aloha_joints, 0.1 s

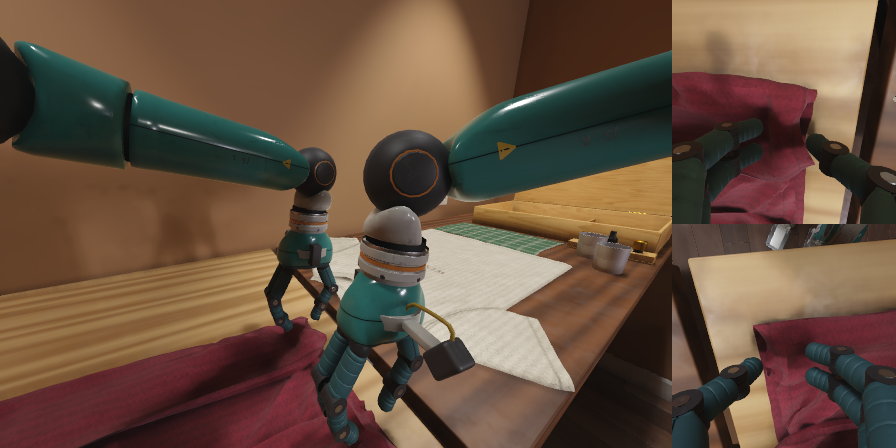R joints 87 41 -87 106 -93 68 145, 382 -32 50, -6 12 -99, -45 88 13, 35, tips 0 -27 146, 12 26 147, -12 26 146. L joints 88 25 -81 60 -92 85 -8, 531 59 50, -6 10 -99, 47 -88 -12, 35, tips 0 27 145, 12 -25 147, -12 -25 147. Torso joints 482. Base. Head 0 14. Camera 202 0 288, 97 0 -24, 0 -100 0
[1.541, 0.432, -1.420, 1.053, -1.612, 1.479, -0.146, 0.28, 0.000, 0.027, 0.145, 0.012, -0.025, 0.147, -0.012, -0.025, 0.147, 1.520, 0.714, -1.517, 1.842, -1.631, 1.192, 2.529, 0.28, 0.000, -0.027, 0.146, 0.012, 0.026, 0.147, -0.012, 0.026, 0.146, 0.482, 0.000, 0.000, 0.000, 0.001, 0.244]

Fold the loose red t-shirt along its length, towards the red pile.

[1.524, 0.395, -1.435, 1.000, -1.627, 1.459, -0.173, 0.28, 0.000, 0.027, 0.145, 0.012, -0.025, 0.147, -0.012, -0.026, 0.146, 1.491, 0.707, -1.532, 1.821, -1.660, 1.170, 2.519, 0.28, 0.000, -0.026, 0.146, 0.012, 0.026, 0.147, -0.012, 0.026, 0.146, 0.482, 0.000, 0.000, 0.000, 0.001, 0.241]
